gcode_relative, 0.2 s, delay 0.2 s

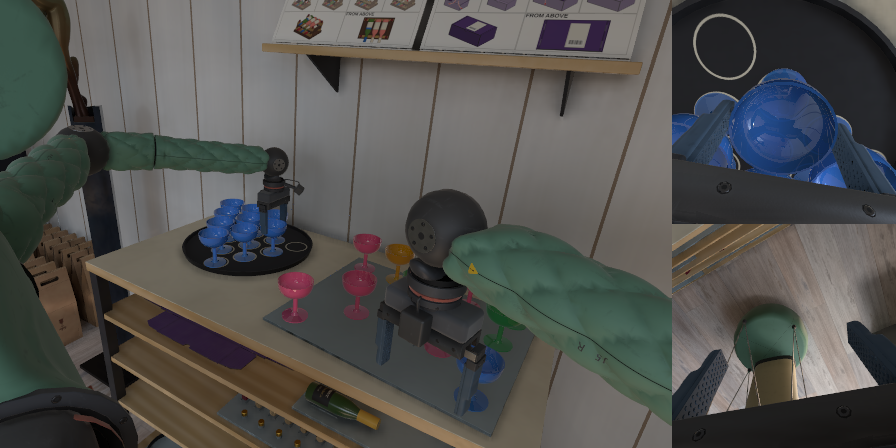R 482 -204 235, 0 0 -100, 0 -100 0, 110. L 861 580 102, 0 0 -100, -97 -26 0, 88. Base. Camera 81 -407 611, 68 63 -37, 69 -72 6

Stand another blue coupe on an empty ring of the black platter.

T2 G91 G1 X0.0 Y0.0 Z0.0 A0.0 B0.0 C0.0 S100.7
